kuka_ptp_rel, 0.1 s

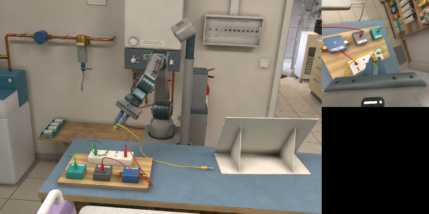R joints -84 19 0 81 -35 64 18, 237 560 1072, 54 23 -81, 83 -28 48, 12. Torso joints 385. Base. Camera -18 1931 1705, 4 -93 -36, -100 -6 4

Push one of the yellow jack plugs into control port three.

PTP_REL {A1 -1.21, A2 -0.46, A3 -2.29, A4 2.94, A5 -0.18, A6 -6.96, A7 4.72}
GRIP(0.0)
